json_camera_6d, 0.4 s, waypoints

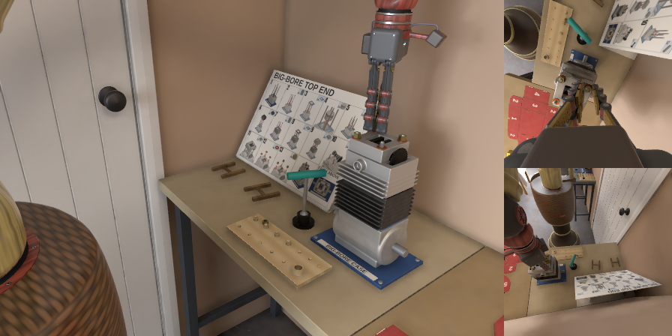R 253 -96 831, -1 90 44, 53 -37 76, 18. Base. Camera 562, 0 -90 -44
{"arm": {"position": [0.253, -0.096, 0.831], "rotation": [-0.848, -0.237, 0.474, 0.530, -0.369, 0.763], "gripper": 0.018}, "base": [0.000, 0.000, 0.000]}

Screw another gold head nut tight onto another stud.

{"arm": {"position": [0.253, -0.096, 0.831], "rotation": [-0.989, -0.071, 0.130, 0.148, -0.429, 0.891], "gripper": 0.007}, "base": [0.000, 0.000, 0.000]}
